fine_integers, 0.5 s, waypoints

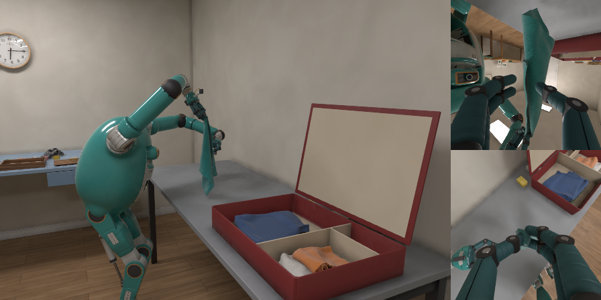R 441 -2 454, 54 -23 -81, -42 -91 -2, 0, tips 0 -5 142, 12 6 144, -12 6 144. L 468 133 242, -29 -92 -26, 95 -30 2, 31, tips 0 24 145, 12 -23 146, -12 -24 146. Base. Camera 464 -1794 608, 5 98 -18, 100 -5 0
44123,-218,45435,28144,-6219,9193,0,0,-531,14217,1151,649,14440,-1152,561,14401,46804,13276,24167,16547,11923,-12554,3076,0,2433,14529,1151,-2325,14638,-1151,-2381,14619,0,0,0

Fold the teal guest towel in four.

44088,-218,45460,28151,-6219,9210,0,0,1218,13179,1152,-929,13629,-1151,-880,13738,46170,11212,23613,16692,11534,-12945,3035,0,2390,14528,1151,-2302,14630,-1151,-2340,14615,-16,8,0
